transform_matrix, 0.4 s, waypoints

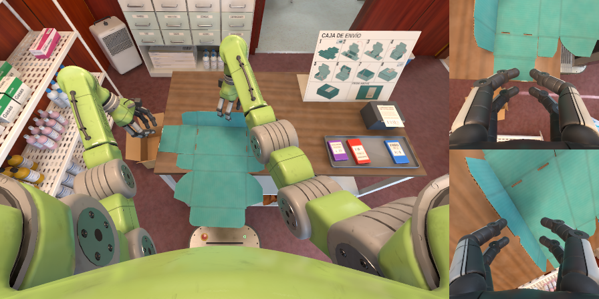R 592 -21 116, -11 3 -99, -86 50 11, 55, tips 19 -35 146, 18 36 146, -18 35 146, -18 -36 146. L 494 287 134, 0 -44 -90, -100 -1 0, 16, tips 18 16 146, 18 -16 147, -18 -16 147, -18 16 147. Base. Head 0 63. Camera 98 1 738, 45 0 -89, 0 -100 0
right matrix: -0.502 -0.858 -0.109 0.592 -0.864 0.502 0.025 -0.021 0.033 0.107 -0.994 0.116; gripper: 0.055; thumb: 0.019 -0.035 0.146; index: 0.018 0.036 0.146; middle: -0.018 0.035 0.146; ring: -0.018 -0.036 0.146
left matrix: 0.013 -1.000 0.001 0.494 -0.898 -0.012 -0.440 0.287 0.440 0.005 -0.898 0.134; gripper: 0.016; thumb: 0.018 0.016 0.146; index: 0.018 -0.016 0.147; middle: -0.018 -0.016 0.147; ring: -0.018 0.016 0.147
base: 0.000 0.000 0.000
head: 0.000 1.098

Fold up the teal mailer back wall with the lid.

right matrix: -0.929 -0.367 -0.046 0.557 -0.369 0.929 0.024 -0.016 0.034 0.039 -0.999 0.124; thumb: 0.019 -0.036 0.146; middle: -0.018 0.036 0.146
left matrix: 0.013 -1.000 0.002 0.494 -0.898 -0.013 -0.439 0.287 0.439 0.003 -0.898 0.134; thumb: 0.018 0.017 0.147; ring: -0.018 0.017 0.147
